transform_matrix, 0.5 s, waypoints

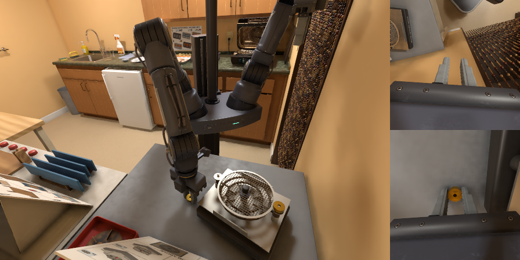R 508 -249 14, 0 0 -100, 79 61 0, 24. L 362 159 442, 0 0 -100, -61 79 0, 20. Base. Camera 884 -286 539, -82 15 -56, 22 97 -6
right matrix: -0.612 0.791 0.003 0.508 0.791 0.612 0.004 -0.249 0.002 0.004 -1.000 0.014; gripper: 0.024
left matrix: -0.791 -0.612 0.004 0.362 -0.612 0.791 0.005 0.159 -0.006 0.001 -1.000 0.442; gripper: 0.020
base: 0.000 0.000 0.000

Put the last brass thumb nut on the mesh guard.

right matrix: -0.827 0.563 0.004 0.510 0.563 0.827 -0.004 -0.246 -0.006 -0.001 -1.000 0.077; gripper: 0.000
left matrix: -0.791 -0.612 0.005 0.362 -0.612 0.791 0.005 0.159 -0.007 0.001 -1.000 0.442
